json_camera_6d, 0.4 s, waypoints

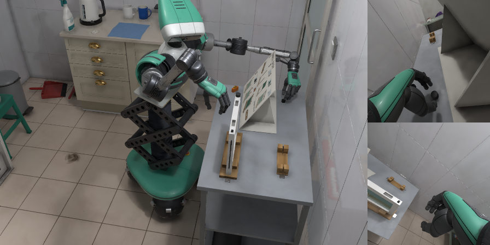R 118 -58 1430, 1 79 61, 98 12 -18, 30, tips 15 25 125, 21 69 125, 4 69 126, -13 70 121, -27 72 109. L 577 -155 2189, -25 82 51, -12 -55 82, 37, tips 15 -20 124, 24 -73 125, 6 -71 126, -10 -40 66, -21 -39 59. Base. Camera 2049, -1 -79 -61
{"right": {"position": [0.118, -0.058, 1.430], "rotation": [0.212, -0.599, 0.772, 0.977, 0.120, -0.175], "gripper": 0.030, "thumb": [0.015, 0.025, 0.125], "index": [0.021, 0.069, 0.125], "middle": [0.004, 0.069, 0.126], "ring": [-0.013, 0.070, 0.121], "little": [-0.027, 0.072, 0.109]}, "left": {"position": [0.577, -0.155, 2.189], "rotation": [-0.962, -0.140, -0.236, -0.122, -0.553, 0.824], "gripper": 0.037, "thumb": [0.015, -0.020, 0.124], "index": [0.024, -0.073, 0.125], "middle": [0.006, -0.071, 0.126], "ring": [-0.010, -0.040, 0.066], "little": [-0.021, -0.039, 0.059]}, "base": [0.000, 0.000, 0.000]}

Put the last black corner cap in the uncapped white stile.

{"right": {"position": [0.118, -0.058, 1.430], "rotation": [0.212, -0.599, 0.772, 0.977, 0.120, -0.175], "gripper": 0.030, "thumb": [0.015, 0.025, 0.125], "index": [0.021, 0.069, 0.126], "middle": [0.004, 0.069, 0.126], "ring": [-0.013, 0.069, 0.121], "little": [-0.027, 0.072, 0.109]}, "left": {"position": [0.572, -0.136, 2.202], "rotation": [-0.962, -0.139, -0.237, -0.123, -0.553, 0.824], "gripper": 0.022, "thumb": [0.015, -0.026, 0.124], "index": [0.024, -0.064, 0.125], "middle": [0.006, -0.061, 0.126], "ring": [-0.010, -0.040, 0.067], "little": [-0.021, -0.039, 0.060]}, "base": [0.000, 0.000, 0.000]}
